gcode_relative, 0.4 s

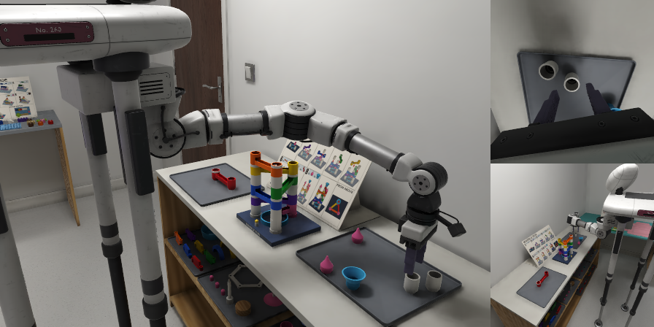R 658 -474 85, 0 1 -100, -98 -21 0, 52. Base. Camera -147 -910 662, 54 76 -35, 81 -58 -2

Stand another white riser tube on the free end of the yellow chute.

G91 G1 X0.2 Y-0.6 Z-5.6
